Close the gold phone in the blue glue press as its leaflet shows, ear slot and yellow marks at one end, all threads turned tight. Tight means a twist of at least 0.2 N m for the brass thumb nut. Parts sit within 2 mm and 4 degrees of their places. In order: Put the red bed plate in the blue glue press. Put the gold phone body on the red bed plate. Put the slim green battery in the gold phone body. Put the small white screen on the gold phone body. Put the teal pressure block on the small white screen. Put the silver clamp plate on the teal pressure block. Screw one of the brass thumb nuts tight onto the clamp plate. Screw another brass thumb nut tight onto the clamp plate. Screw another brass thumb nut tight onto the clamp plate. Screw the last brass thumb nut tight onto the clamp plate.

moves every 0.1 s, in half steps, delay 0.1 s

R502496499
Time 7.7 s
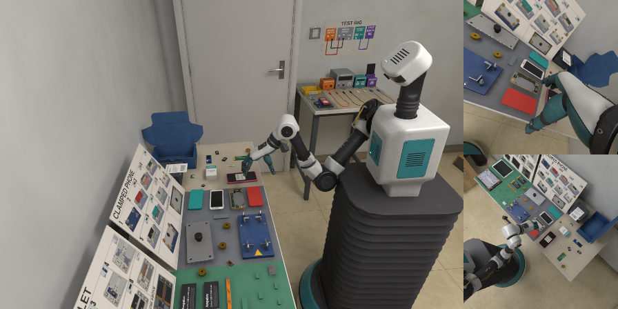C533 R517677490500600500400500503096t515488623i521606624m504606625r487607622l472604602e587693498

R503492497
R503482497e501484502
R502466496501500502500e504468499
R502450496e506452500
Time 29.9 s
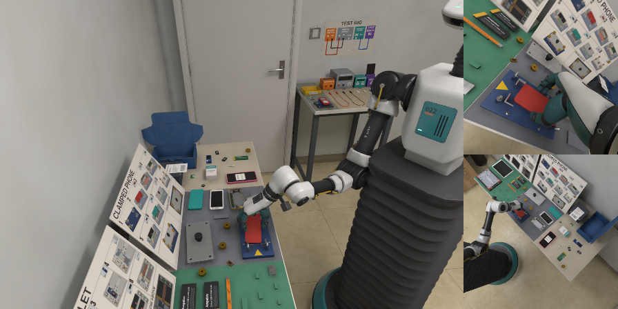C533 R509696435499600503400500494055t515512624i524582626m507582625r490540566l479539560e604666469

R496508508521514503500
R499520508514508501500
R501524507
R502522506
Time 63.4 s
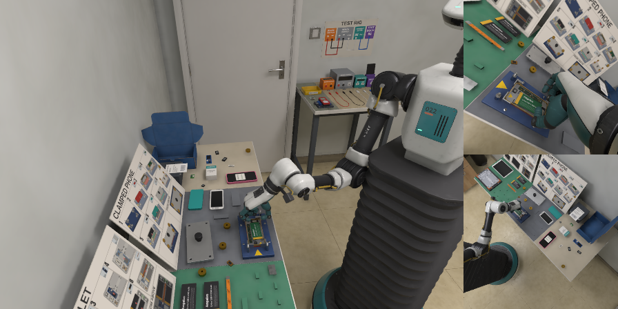C533 R510691436500600499401500487022t516521607i516573608m506544574r490541565l478539559e603667472

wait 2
Rt513507503i500507503m500500505r500500501
Rt537524501i501528509m499511532r500498515l500499506
Rt547544490i505553500m497554550r497523547l496507529
Rt535557475i507554489m498597527r493575547l487541543
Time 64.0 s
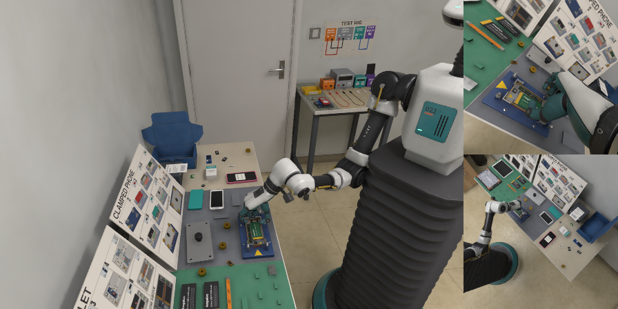C533 R510691436500600499401500487023t554544608i517605617m505559612r490540589l481539571e603667472

Rt506557466i509537482m500594491r493603510l479576521
Rt490540474i506513490l486572494
Rt489519487i503505495m501511492r500523488l496531489
Rt494503500i497491509m500493506r500501499l500508494
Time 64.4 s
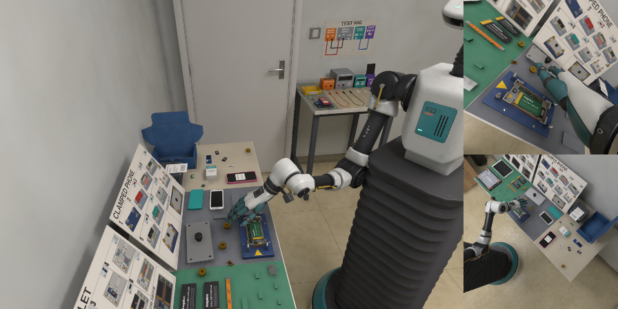C533 R510691436500600499401500487030t562601574i526640601m504651605r482640603l460615592e603667472

Rt496486511i491462525m499453521r501476514l501494505
Rt489471514i491429527m500411501r504428509l506465512
Rt478460508i495426513m502411462r507409473l515430494
Rt469459496i499452501m502449453r506437451l516435465
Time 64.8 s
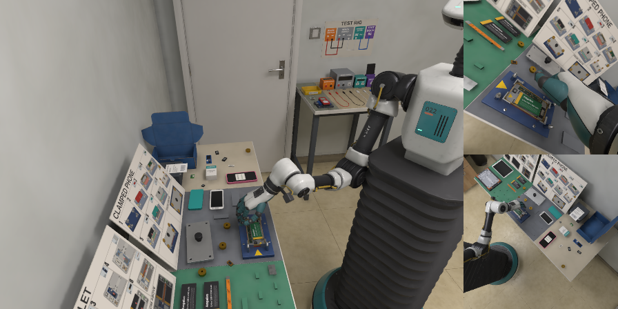C533 R510691436500600499401500487000t545575588i516572629m504557607r487562610l473574603e603667472

Rt478472493r503478459l504465459
Rm500498493l505493475
Rt495495498i500497499m500499498r500499494l503500492
R503498500t497496499m500499498r500500496l501500497
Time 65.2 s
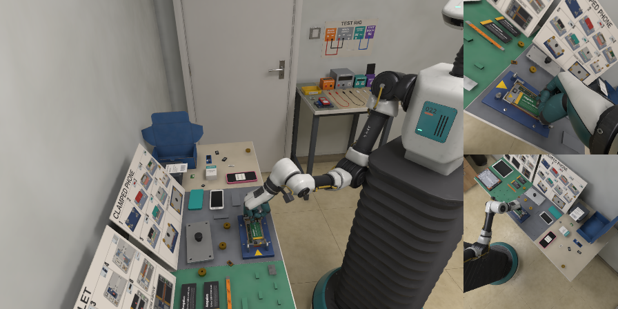C533 R510691436500600499401500487000t524548581i516553626m506544579r490540569l477539562e603667472

R506510510i500499500m500499498
R512522521m500499498
R512532521i501496499m500501497
R509530514
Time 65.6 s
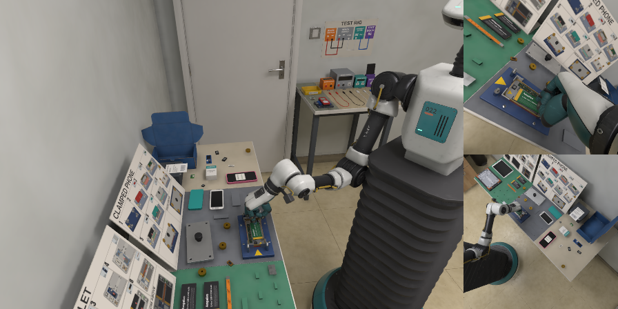C533 R512695439500600499401500487000t522544581i517551626m506543576r490540566l477539560e606668476

R504524505
R503514500
R503508497
R503504497
